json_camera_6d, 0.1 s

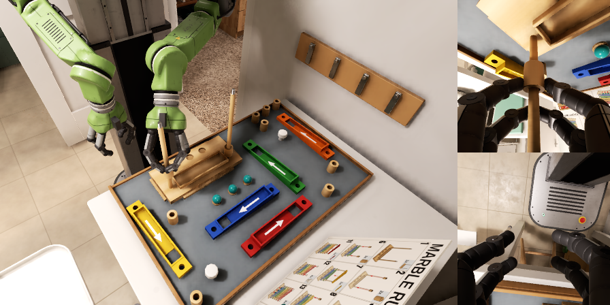R -331 -29 825, -13 59 80, 67 -54 51, 44, tips 18 -30 147, 18 30 147, -18 30 147, -18 -30 147. L -153 37 697, -4 99 16, 100 4 2, 19, tips 18 17 147, 18 -18 146, -18 -6 142, -18 7 142. Base. Camera 1446, 6 -65 -76
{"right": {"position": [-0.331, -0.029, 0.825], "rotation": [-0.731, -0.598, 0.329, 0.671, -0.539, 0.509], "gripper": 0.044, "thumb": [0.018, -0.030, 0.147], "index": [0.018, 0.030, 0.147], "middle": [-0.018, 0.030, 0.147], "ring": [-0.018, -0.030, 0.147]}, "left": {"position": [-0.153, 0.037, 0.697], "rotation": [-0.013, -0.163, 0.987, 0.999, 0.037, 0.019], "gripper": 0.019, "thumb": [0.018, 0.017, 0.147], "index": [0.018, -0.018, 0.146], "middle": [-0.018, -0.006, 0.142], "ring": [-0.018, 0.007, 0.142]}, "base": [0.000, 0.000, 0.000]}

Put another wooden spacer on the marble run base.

{"right": {"position": [-0.330, -0.029, 0.825], "rotation": [-0.731, -0.599, 0.328, 0.671, -0.539, 0.509], "gripper": 0.044, "thumb": [0.018, -0.030, 0.147], "index": [0.018, 0.030, 0.147], "middle": [-0.018, 0.030, 0.147], "ring": [-0.018, -0.030, 0.147]}, "left": {"position": [-0.156, 0.061, 0.727], "rotation": [-0.012, -0.163, 0.987, 0.999, 0.038, 0.019], "gripper": 0.004, "thumb": [0.018, 0.006, 0.143], "index": [0.018, -0.001, 0.140], "middle": [-0.018, -0.001, 0.140], "ring": [-0.018, 0.002, 0.140]}, "base": [0.000, 0.000, 0.000]}
